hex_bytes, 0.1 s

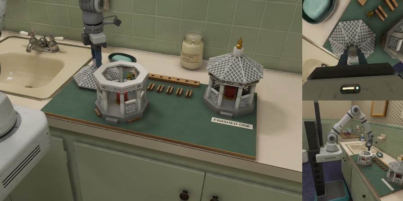R -194 521 1028, 0 100 0, 47 0 -88, 29. Base. Camera 1413, 1 56 83, 100 -2 0

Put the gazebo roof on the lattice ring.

80080C701800800800CDE800800800
